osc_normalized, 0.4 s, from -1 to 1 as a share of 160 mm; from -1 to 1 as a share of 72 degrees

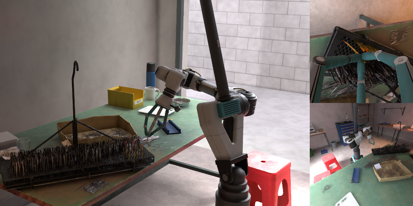R 337 239 174, 14 46 -88, 30 82 48, 1, tips 0 -5 199, 7 3 200, -8 4 200. Base. Camera -1056 1460 843, 71 -65 -27, -67 -74 1

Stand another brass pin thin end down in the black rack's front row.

[0.004, 0.046, -0.021, 0.064, 0.005, -0.015, 1.00, 0.000, 0.000, 0.000, 0.000, 0.000, 0.000, 0.000, 0.000, 0.000, 0.000, 0.000, 0.000]
